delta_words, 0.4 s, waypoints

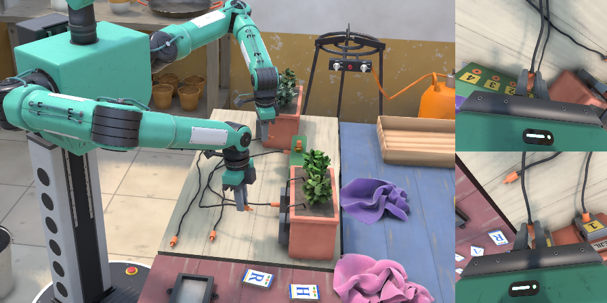R 47 949 1369, 12 99 -6, 42 0 91, 13. L 128 946 1768, 2 100 6, -15 -6 99, 13. Base. Camera 1066, 0 50 87, 100 -1 0

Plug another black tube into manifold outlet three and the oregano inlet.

R right 33 down 36 near 12 ccw 16 close 13 L right 16 down 37 near 55 tipaway 2 cw 14 tipleft 2 close 13 B500500500
